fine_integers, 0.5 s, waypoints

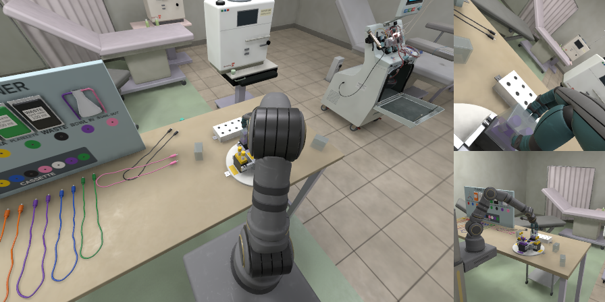R 487 -231 132, -1 -2 -100, 100 0 -1, 30, tips 12 18 104, 18 60 105, 4 61 105. Base. Camera 8 123 673, 58 -30 -75, -46 -89 0
48681,-23093,13179,22155,22099,-310,2996,1229,1819,10433,1769,6030,10497,380,6120,10515,0,0,0

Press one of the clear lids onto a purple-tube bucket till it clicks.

48596,-23062,11749,22179,22156,-344,1511,1629,4807,9343,1734,4255,9971,389,5041,10133,-3,18,0
